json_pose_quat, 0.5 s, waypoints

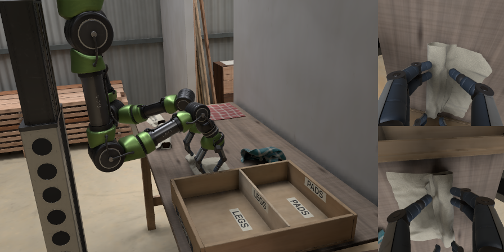R 455 -150 63, -14 0 -99, -99 -1 14, 35, tips 0 -26 145, 12 26 146, -12 26 146. L 455 22 64, -13 -1 -99, 99 5 -13, 32, tips 0 24 145, 12 -25 146, -12 -25 146. Base. Camera 96 -1283 685, 23 91 -35, 96 -26 -4
{"right": {"position": [0.455, -0.150, 0.063], "rotation": [0.049, 0.709, -0.702, -0.048], "gripper": 0.035, "thumb": [0.000, -0.026, 0.145], "index": [0.012, 0.026, 0.146], "middle": [-0.012, 0.026, 0.146]}, "left": {"position": [0.455, 0.022, 0.064], "rotation": [0.047, -0.689, -0.722, 0.049], "gripper": 0.032, "thumb": [0.000, 0.024, 0.145], "index": [0.012, -0.025, 0.146], "middle": [-0.012, -0.025, 0.146]}, "base": [0.000, 0.000, 0.000]}

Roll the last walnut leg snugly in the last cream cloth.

{"right": {"position": [0.519, -0.149, 0.064], "rotation": [0.009, 0.703, -0.712, -0.007], "gripper": 0.036, "thumb": [0.000, -0.027, 0.146], "index": [0.012, 0.027, 0.146]}, "left": {"position": [0.523, 0.009, 0.062], "rotation": [0.011, -0.702, -0.712, 0.009], "gripper": 0.036, "thumb": [0.000, 0.026, 0.145], "index": [0.012, -0.027, 0.146], "middle": [-0.012, -0.026, 0.147]}}
